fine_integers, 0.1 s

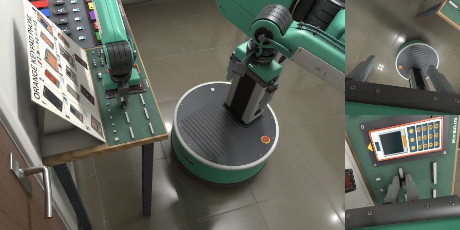R 595 -44 20, -1 0 -100, -94 34 0, 13. L 398 270 252, 0 0 -100, 0 -100 0, 110. Base. Camera 928 568 893, -40 -43 -81, -79 61 7
59491,-4411,2033,17990,-25679,-8,1331,39816,26962,25151,31406,7,-26,11000,0,0,0

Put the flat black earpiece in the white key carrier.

59440,-4369,1977,17993,-25678,-8,2831,39817,26963,25152,31408,7,-21,11000,4,1,2
